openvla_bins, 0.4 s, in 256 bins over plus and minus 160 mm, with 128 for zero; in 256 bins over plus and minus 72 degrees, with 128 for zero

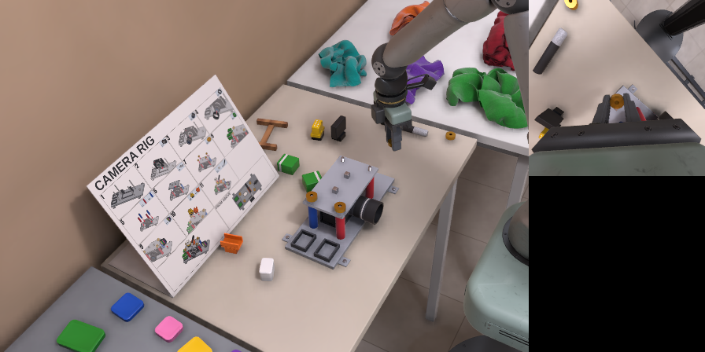R 307 -82 1449, 17 73 66, 25 61 -75, 23. Base. Camera 1063, -10 -73 -68

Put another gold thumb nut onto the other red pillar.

113 139 106 117 74 78 31 128 128 128
